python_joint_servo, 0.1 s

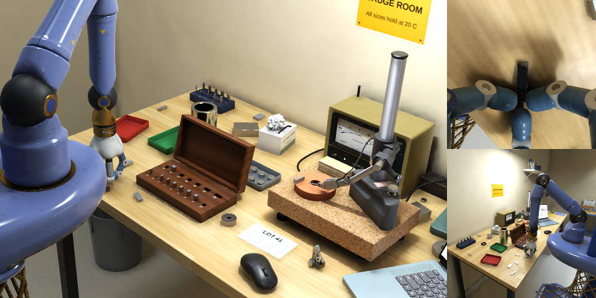R joints -23 46 3 135 56 -2 27, 330 127 7, 0 0 -100, 53 -85 0, 9, tips 0 -13 133, 11 7 133, -10 6 132. Torso joints 572. Base. Camera -539 -1116 942, 64 60 -48, 70 -71 3
arm.servo_j([-0.397, 0.795, 0.045, 2.363, 0.978, -0.038, 0.468])
arm.gripper.move(0.009)
arm.move_thumb(0.000, -0.013, 0.133)
arm.move_index(0.011, 0.007, 0.133)
arm.move_middle(-0.010, 0.006, 0.132)
torso.move(0.572)
base.move(0.000, 0.000, 0.000)

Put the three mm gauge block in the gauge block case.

arm.servo_j([-0.448, 0.779, 0.002, 2.359, 0.992, -0.001, 0.475])
arm.gripper.move(0.008)
arm.move_thumb(0.000, -0.011, 0.132)
arm.move_index(0.011, 0.006, 0.132)
